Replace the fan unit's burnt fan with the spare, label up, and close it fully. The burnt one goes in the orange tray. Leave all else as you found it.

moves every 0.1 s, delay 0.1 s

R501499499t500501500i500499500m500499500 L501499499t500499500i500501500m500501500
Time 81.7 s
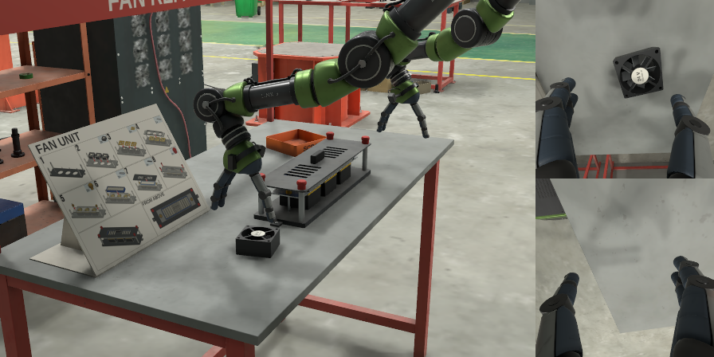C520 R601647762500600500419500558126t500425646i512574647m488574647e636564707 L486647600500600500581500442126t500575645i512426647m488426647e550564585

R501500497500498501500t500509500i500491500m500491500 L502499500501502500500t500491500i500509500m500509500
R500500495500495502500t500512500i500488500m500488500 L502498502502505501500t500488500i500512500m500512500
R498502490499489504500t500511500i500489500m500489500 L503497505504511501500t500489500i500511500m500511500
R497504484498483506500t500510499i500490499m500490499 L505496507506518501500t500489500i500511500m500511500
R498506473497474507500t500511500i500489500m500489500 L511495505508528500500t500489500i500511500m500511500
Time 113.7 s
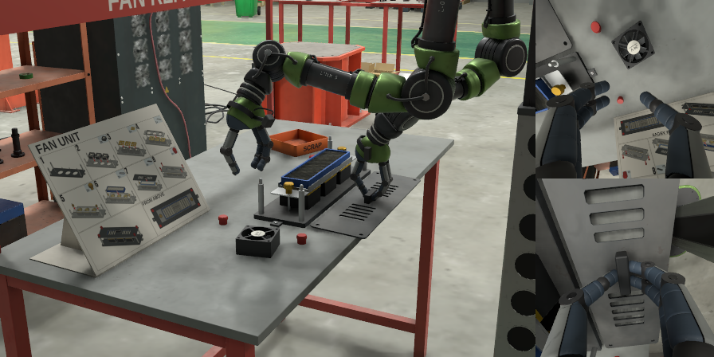C520 R565664669500600500589500454009t500485644i512511646m488512646e652582703 L487627613500600500421500439041t500530645i512471647m488472646e583583598

R501499500t500508497i500492497m500492497
R501498500t500499500i500501500m500501500
Rt500498500i500502500m500502500
R501495500t500498500i500503500m500503500
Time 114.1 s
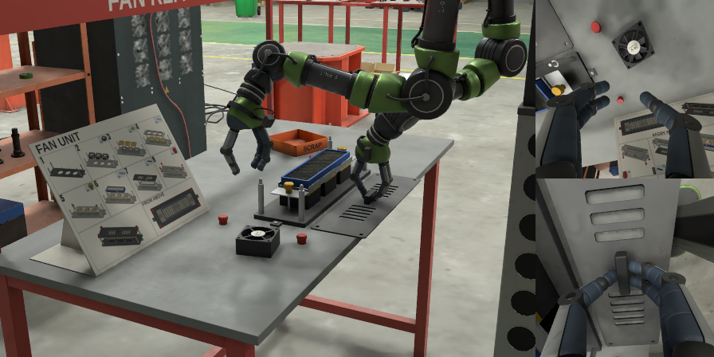C520 R565664669500600500589500454013t500483645i512513647m488513646e652582703 L487627613500600500421500439041t500530645i512471647m488472646e583583598

R501485500t500497500i500504500m500504500
R501471500t500487500i500515500m500514500
R501455500t500479501i500522500m500522501
R500445501t500473501i500527500m500527501
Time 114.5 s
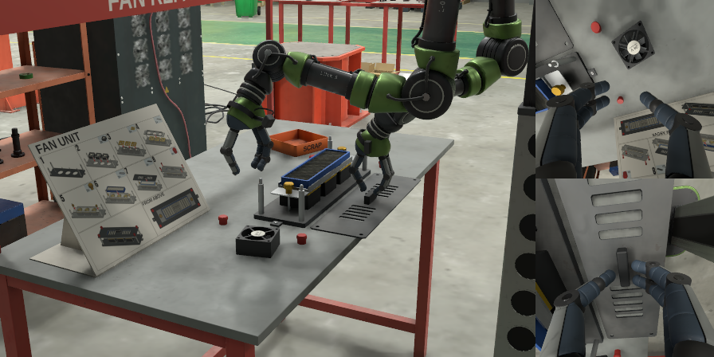C520 R565658669500600500589500454029t500475645i512521647m488521646e653582703 L487627613500600500421500439041t500530645i512471647m488472646e583583598

R490443506t500472500i500529500m500529500
R477447513t500480500i500523500m500523500
R457462523m500514499
R443479530i500506499
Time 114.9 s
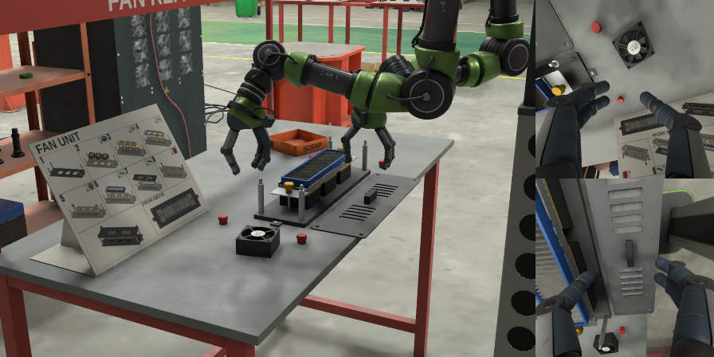C520 R560640672500600499589500454089t500445646i512552647m488552647e654582703 L487626613500600500421500439041t500530645i512471647m488472646e583583598

R435492534
R436498534m500501500
R446502530
R460506523
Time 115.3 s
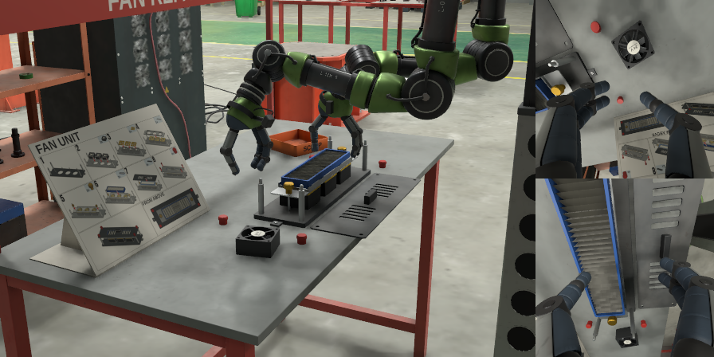C520 R539637682501600499589499454095t500443646i512555647m488555647e641583695 L487627613500600500421500439041t500530645i512471647m488472646e583583598

R477517514
R490526506
R498528501
R500523500
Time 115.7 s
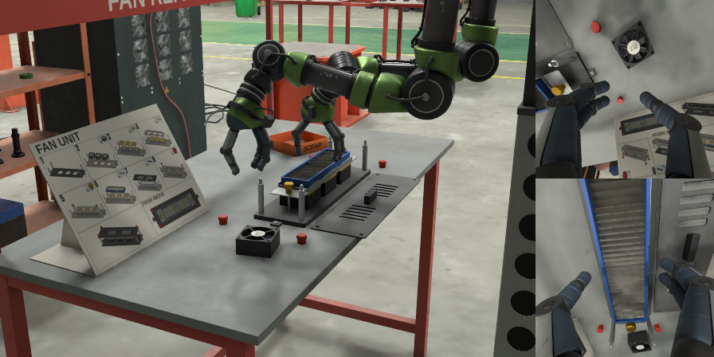C520 R531643687501600500589499454095t500443646i512555647m488556647e631583694 L487627613500600500421500439041t500530645i512471647m488472646e583583598

R501514500
hold
hold
hold
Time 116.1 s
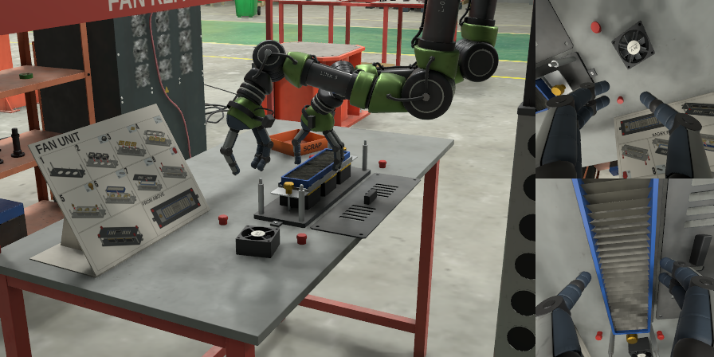C520 R531648687500600500589500454095t500443646i512555647m488556647e631583694 L487627613500600500421500439041t500530645i512471647m488472646e583583598

hold
hold
hold
R501500500
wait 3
Rt500503500i500496500m500496500
Rt500511500i500488500m500489500
Ri500488500m500489500
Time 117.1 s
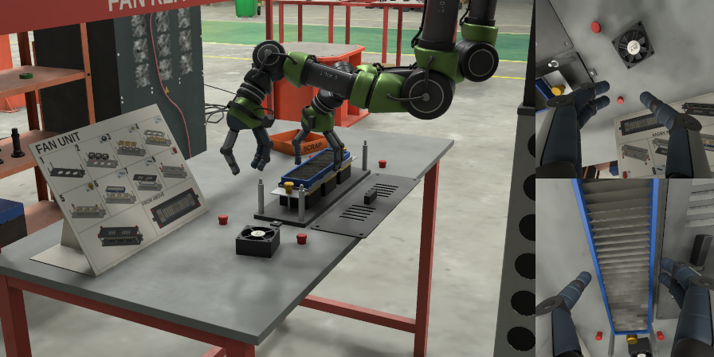C520 R531648687500600500589500454092t500444646i512554646m488554647e631583694 L487627613500600500421500439041t500530645i512471647m488472646e583583598

Rt500511500i500489500m500488500
Rt500504500i500495500m500495500
Rt500500499i500499500m500500499
Rt500505500i500496500m500497500
Rt500511499i500492500m500493500
Rt500515499i500489500m500490500
hold
Rt500515499i500487499m500488499
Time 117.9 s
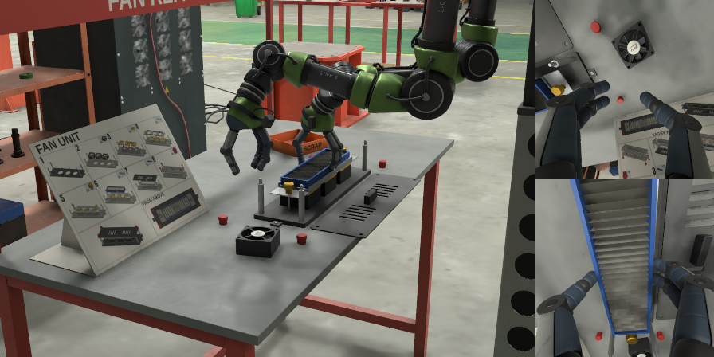C520 R531648687500600500589500454072t500455645i512544647m488544647e631583694 L487627613500600500421500439041t500530645i512471647m488472646e583583598

Rt500514499
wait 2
R501495500
R501489500
R501483500
R499479501
R493475507
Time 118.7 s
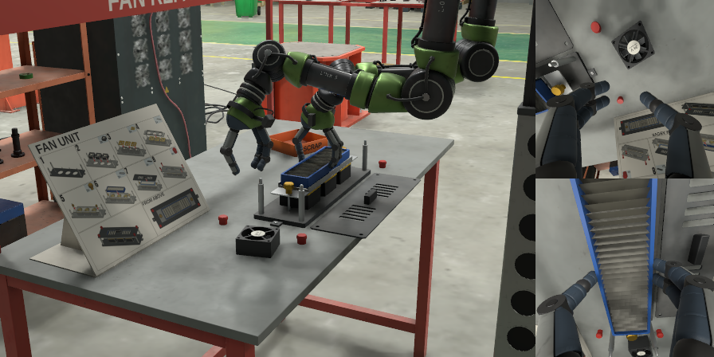C520 R531646687500600500589500454072t500455645i512544647m488544647e631583694 L487627613500600500421500439041t500530645i512471647m488472646e583583598

R482473517
R466479532
R452488544
R443496552
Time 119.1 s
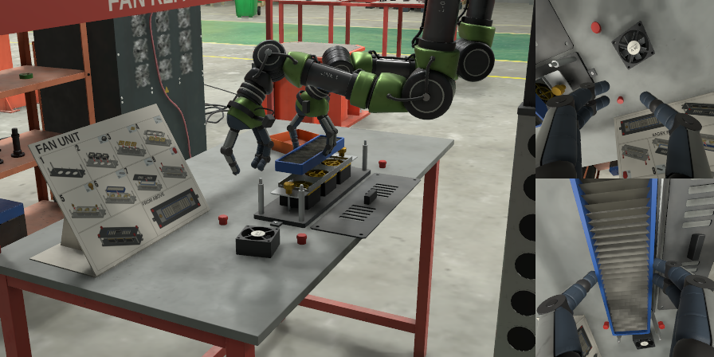C520 R526638691500600500589500454072t500455645i512544647m488544647e627582694 L487626613500600500421500439041t500530645i512471647m488472646e583583598

R441501554
R449515548
R460531538
R477547523
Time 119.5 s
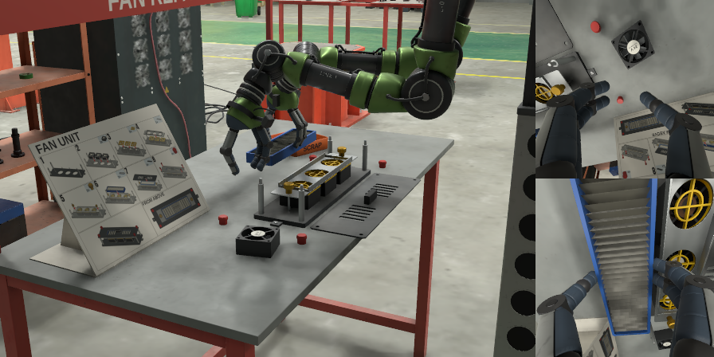C520 R506639708501600500589499454072t500455645i512544647m488544647e608578696 L487627613500600500421500439041t500530645i512471647m488472646e583583598

R490553511
R499550503
R502541500
R502529499
